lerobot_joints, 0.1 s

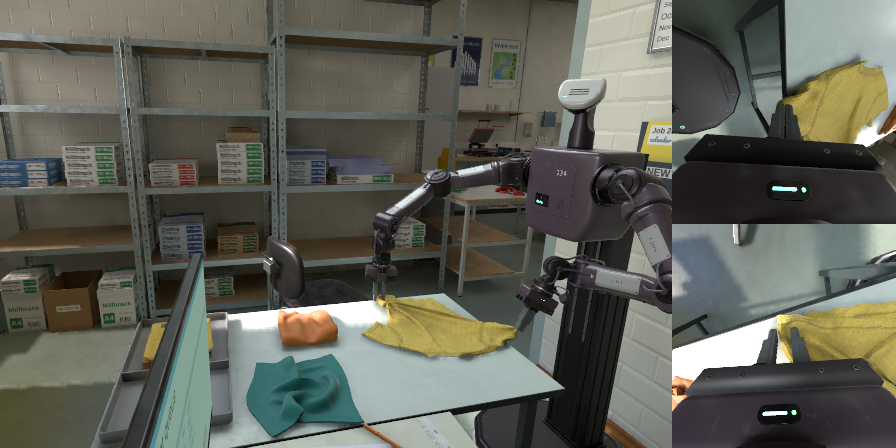R joints 78 29 -108 53 -62 4 41, 591 -274 21, 3 -1 -100, -97 24 -3, 18. L joints 17 48 -97 132 60 -73 -62, 275 100 55, 44 -6 -90, 89 -12 44, 0. Torso joints 742. Base. Camera 1134 1093 662, -26 -94 -24, -97 26 2
{"right_j1.pos": 77.6, "right_j2.pos": 29.3, "right_j3.pos": -108.3, "right_j4.pos": 53.4, "right_j5.pos": -62.5, "right_j6.pos": 3.8, "right_j7.pos": 41.3, "right_grip.pos": 17, "left_j1.pos": 17.5, "left_j2.pos": 48.2, "left_j3.pos": -97.4, "left_j4.pos": 132.5, "left_j5.pos": 60.4, "left_j6.pos": -73.3, "left_j7.pos": -62.4, "left_grip.pos": 0, "t1.pos": 742.4, "forward.pos": 0.0, "left.pos": 0.0, "turn_left.pos": 0.0}

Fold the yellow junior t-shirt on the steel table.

{"right_j1.pos": 77.6, "right_j2.pos": 29.3, "right_j3.pos": -108.3, "right_j4.pos": 53.4, "right_j5.pos": -62.4, "right_j6.pos": 3.8, "right_j7.pos": 41.3, "right_grip.pos": 25, "left_j1.pos": 17.5, "left_j2.pos": 48.2, "left_j3.pos": -97.4, "left_j4.pos": 132.5, "left_j5.pos": 60.4, "left_j6.pos": -73.4, "left_j7.pos": -62.4, "left_grip.pos": 1, "t1.pos": 742.4, "forward.pos": 0.0, "left.pos": 0.0, "turn_left.pos": 0.0}
